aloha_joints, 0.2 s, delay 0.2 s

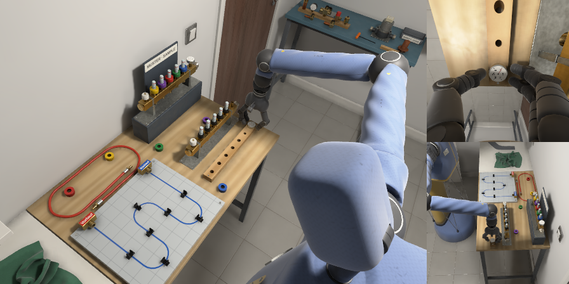R joints 111 67 -128 94 -71 6 104, 699 -635 49, -1 0 -100, 98 20 -1, 48, tips 0 -36 176, 15 35 178, -15 35 178. Torso joints 735. Camera 85 301 1118, 45 -49 -75, -67 -74 9
[1.937, 1.172, -2.238, 1.641, -1.241, 0.110, 1.811, 0.31, 0.000, -0.036, 0.176, 0.015, 0.035, 0.178, -0.015, 0.035, 0.178, 0.735]

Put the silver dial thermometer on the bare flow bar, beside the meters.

[1.938, 1.175, -2.237, 1.644, -1.238, 0.108, 1.807, 0.23, 0.000, -0.029, 0.176, 0.015, 0.027, 0.178, -0.015, 0.026, 0.178, 0.735]
